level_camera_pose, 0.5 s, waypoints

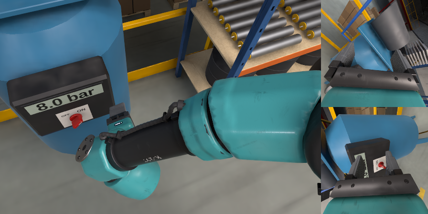R -63 574 279, -21 50 84, 33 85 -42, 54. L -375 307 237, -54 17 82, 57 -64 51, 94. Camera 1575, 5 88 48, 100 -6 0
R484643320479550584533585458054 L406577309446517582557436551094

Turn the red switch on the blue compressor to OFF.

R467659311467517593564576509047
